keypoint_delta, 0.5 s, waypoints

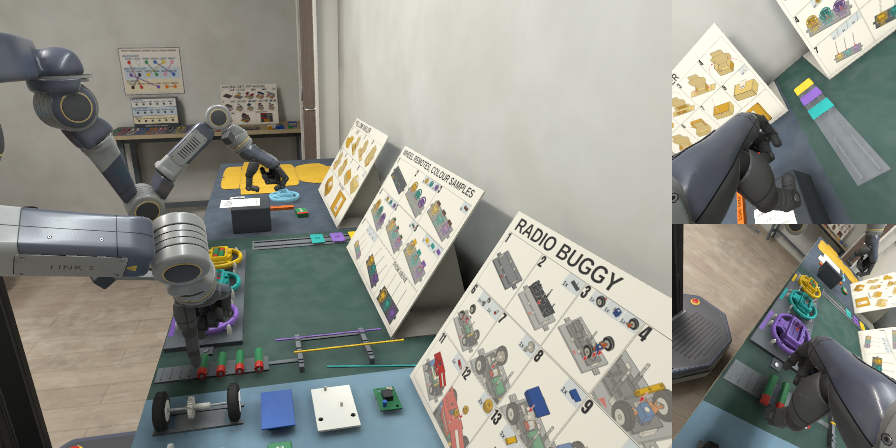R -221 418 610, 0 100 -1, -15 1 99, 36, tips 15 11 124, 15 82 126, 6 43 74, -10 40 66, -22 39 59. L -197 350 1228, 0 100 0, -99 0 -16, 24, tips 16 -20 106, 16 -74 107, 6 -44 74, -10 -40 66, -22 -39 60. Base. Camera 473, -1 34 94, 100 2 0

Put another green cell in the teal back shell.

R501534502498501502500500502t500500500i500500500m500500500r500500500l500501500 L500500500500500500500500500t500500500i500500500m500500500r500500499l500500500 B500500500
